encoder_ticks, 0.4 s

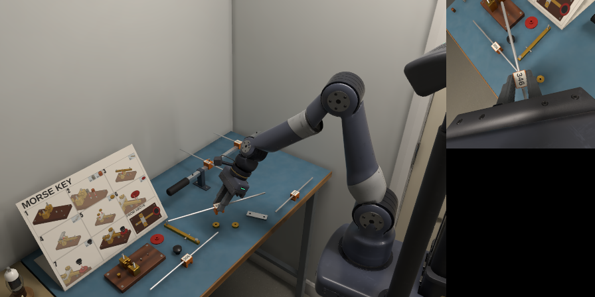R joints -4 27 102 46 37 -84, 516 130 140, 33 45 -83, 81 -59 0, 23. Torso joints 517. Base. Camera -30 969 994, 45 -72 -54, -85 -52 -2
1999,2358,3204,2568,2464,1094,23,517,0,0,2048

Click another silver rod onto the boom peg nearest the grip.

2042,2377,3120,2432,2401,1406,0,517,0,0,2048
